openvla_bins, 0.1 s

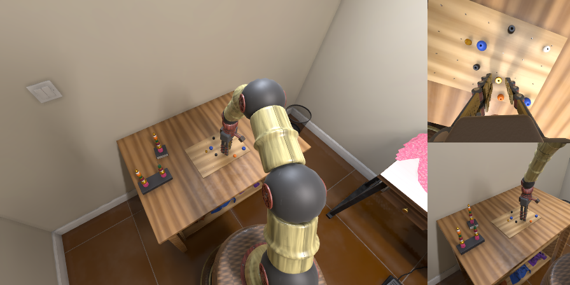R 77 38 1120, -1 58 81, 59 -65 47, 33. Base. Camera 977, 0 -58 -81

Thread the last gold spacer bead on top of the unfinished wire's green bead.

128 129 129 128 128 128 63 128 128 128
